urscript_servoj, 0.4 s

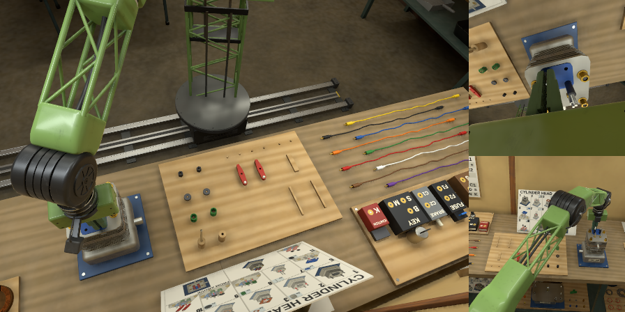R joints 14 67 50 0 63 -32, 1110 -270 192, 0 0 -100, 30 -95 0, 4. Torso joints 853. Base. Camera 1339 -40 864, -53 9 -85, 4 100 9
servoj([0.2515, 1.1677, 0.8732, -0.0031, 1.0998, -0.5596])
rq_move(245)
set_torso([0.853])
set_base([0.000, 0.000, 0.0000])

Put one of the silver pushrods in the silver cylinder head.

servoj([0.2526, 1.1656, 0.8735, 0.0026, 1.1013, -0.5634])
rq_move(220)
set_base([0.000, 0.000, 0.0001])
